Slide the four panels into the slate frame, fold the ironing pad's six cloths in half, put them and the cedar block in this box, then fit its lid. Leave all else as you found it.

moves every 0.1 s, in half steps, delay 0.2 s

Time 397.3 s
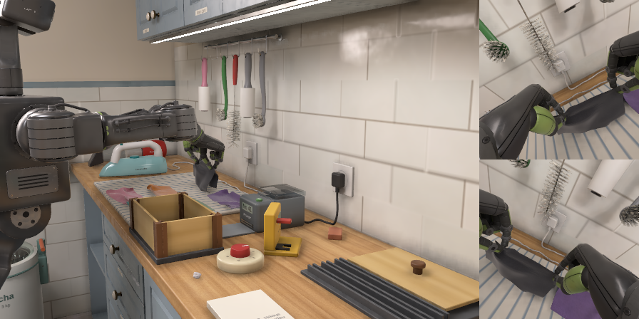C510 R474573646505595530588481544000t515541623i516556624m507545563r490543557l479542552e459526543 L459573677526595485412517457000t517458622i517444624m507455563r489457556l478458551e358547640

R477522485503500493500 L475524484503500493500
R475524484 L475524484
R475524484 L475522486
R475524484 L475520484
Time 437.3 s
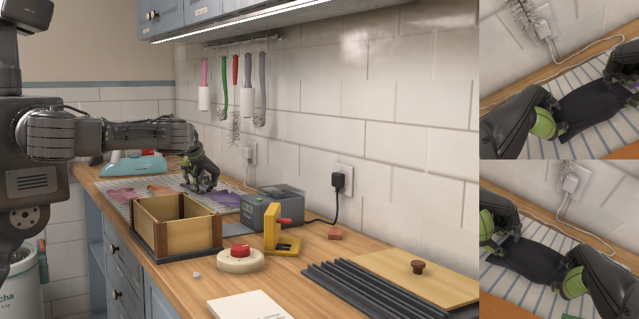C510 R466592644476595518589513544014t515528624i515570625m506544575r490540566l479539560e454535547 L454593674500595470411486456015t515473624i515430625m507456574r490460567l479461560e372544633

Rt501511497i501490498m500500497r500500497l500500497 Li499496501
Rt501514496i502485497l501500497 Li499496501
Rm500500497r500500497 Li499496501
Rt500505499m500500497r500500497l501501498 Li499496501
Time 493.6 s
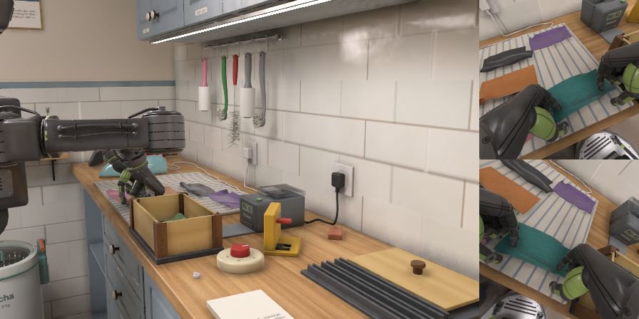C510 R429592574467594501586529543014t515526624i515567625m507543574r490540566l478539560e458527495 L414592601493587452414470458014t515474624i515434625m506457574r490460566l479461560e325551641

R515500506 L517500505i499494501
R511500504 L513500504
R509500503i499505501 L509500503i499493501
L504500501
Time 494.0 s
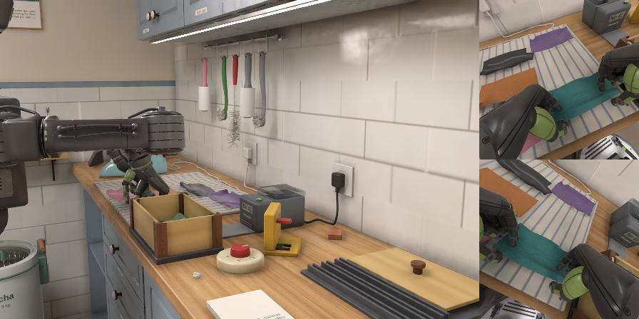C510 R432592576467594501586529543014t515526624i515566625m507543574r490540566l478539560e458527495 L418592602493587452414470458014t515474624i515434625m506457574r490460566l479461560e327551641

Ri499506501 Li499493501
R500500498 Li499493501
Ri499506501
Ri499506501 Li499493501
R500500498502500498500i499507501 L500502498502500498500i498492501
R499500496505500493500 L500502498505500493500t500499500i499497501
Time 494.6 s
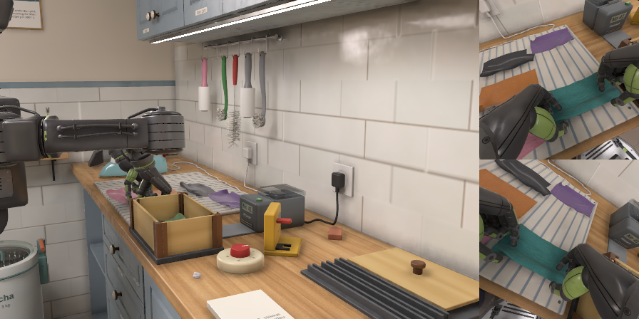C510 R432592576467594501586529543015t515526624i515567625m507543574r490540566l478539560e458527495 L418592603493587452414470458015t515474624i515433625m506457574r490460566l479461560e328551641

R497502496506500487500 L497502496506500489500t500500501i499496501
R497502496508502485500i499506501 L497502496508500487500t500499500i500499500
R495502497510502484500 L497502496508500485500i500498500
R495502497509500482500 L497502496507500483500
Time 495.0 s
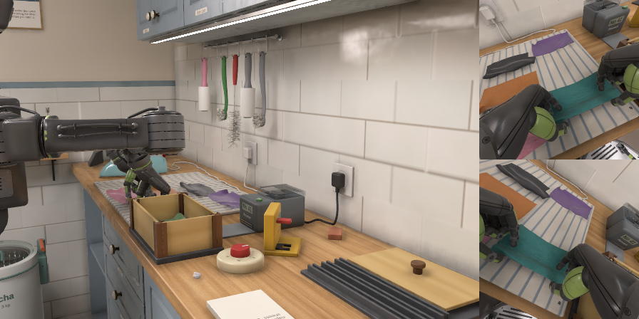C510 R432592576476597507588519544016t515526624i515569625m507543574r490540566l478539560e458527495 L418592603501590457412480457014t515474624i515434625m506457574r490460566l479461560e325552641

R495502495507500483500 L495500497509500482500
R495500497507500483500 L497500496508500485500
R497500496508500487500i500503501 L497500496506500487500i499498501
R497500496507500491500 L497502496504500489500
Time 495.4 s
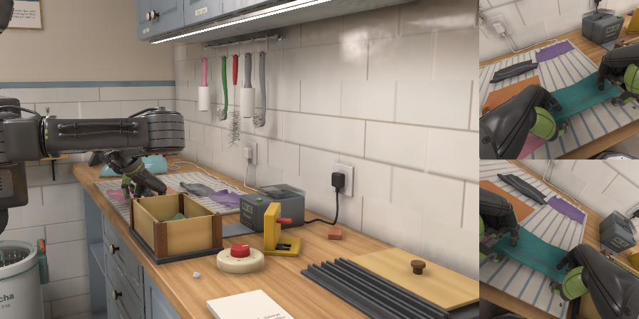C510 R432592576489599512590505544017t515526624i514572626m507543574r490540566l478539560e457527496 L418593603512592462411493456014t515473624i515432625m506457574r490460566l479461560e320553641

R497500496i500499500
hold
Ri500498499
Ri500497499
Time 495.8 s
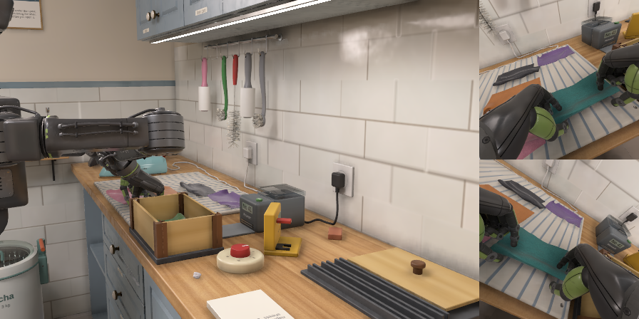C510 R432593576492599514590501544017t515525624i515572626m507543574r490540566l478539560e457528497 L418593603516592463410498456014t515473624i515433626m506457574r490460566l479461560e318554640

hold
Ri500498500
R500500498i500498500
R500502498i500498500 Li500499499
hold
Ri500498500
L499500496i499499500
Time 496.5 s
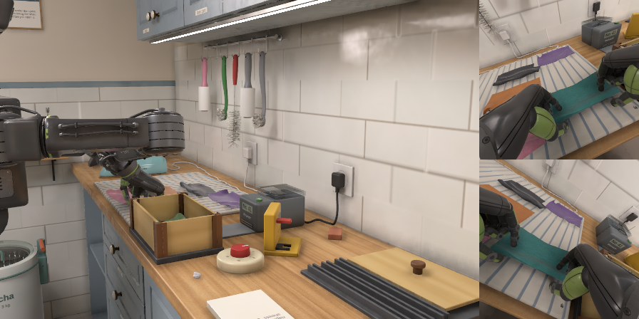C510 R432593576492599514590501544016t515525624i515568626m507543574r490540566l478539560e457528497 L418593603516592463410497456014t515473624i515433625m506457574r490460566l479461560e318554640

hold
Ri500498499
Rt500501500i500497499 Lt500499500i500502501
R497502496t500506499i501493499m500500499r500500499l501500499 L497500496t500496499i501502500m500500499r500500499l500500499
Rt500504500i500497500m499500500r499500500l501500500 L495500497t500490498i501508498m500500497r500500497l500500497
R495500495t500504499i500496499r500500499 L495500495t501485496i502514496m500500497l501500497
Rt500502500i500498500m500500501r500500501 L495500495t501490498i501510498m500500497r500500497l501499497
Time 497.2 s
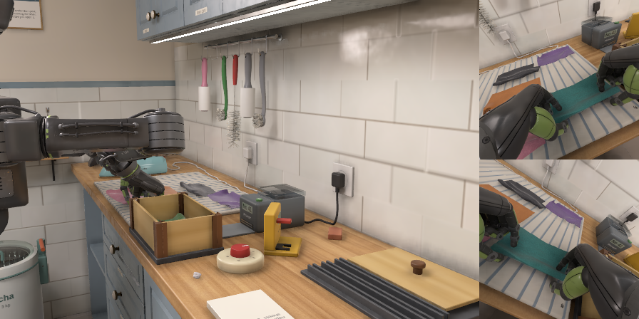C510 R432593576492599514590501544010t515529624i515565625m506543574r490540566l479539559e457528497 L418593603516592463410498456008t515469623i516435625m507457573r490460565l479461559e317554640

R495500495t500503499i500496499m501500500r501500500 L495498497t499507502i499496502m500500503r500500502l500500502
R495500495t500502501i500498501 L495498497t499503501i499498501m500500502r500500502l500500502
R495500497t500501500i500498500 L495500495t500494498i501506498m500500499r500499499l500500499
R495500497t500506498i501493498m499500498r499500497l500500498 L495502497t501486496i502512496m500500497r500500497
